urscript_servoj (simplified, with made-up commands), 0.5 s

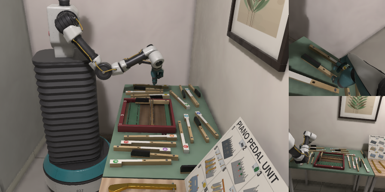R joints 33 12 86 49 -101 -61, 533 -199 68, 2 3 -100, 29 96 4, 16, tips 15 31 125, 24 63 126, 7 62 126, -10 40 66, -21 39 60. Torso joints 354. Base. Camera 176 -1667 665, 18 89 -42, 98 -19 2
servoj([0.5773, 0.2036, 1.4986, 0.8593, -1.7634, -1.0670])
rq_move(212)
set_thumb([0.015, 0.031, 0.125])
set_index([0.024, 0.063, 0.126])
set_middle([0.007, 0.062, 0.126])
set_ring([-0.010, 0.040, 0.066])
set_little([-0.021, 0.039, 0.060])
set_torso([0.354])
set_base([0.000, 0.000, 0.0000])

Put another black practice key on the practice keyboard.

servoj([0.5682, 0.1708, 1.4645, 0.8196, -1.7340, -1.0891])
set_thumb([0.015, 0.030, 0.125])
set_index([0.024, 0.062, 0.126])
set_base([0.000, 0.000, 0.0001])
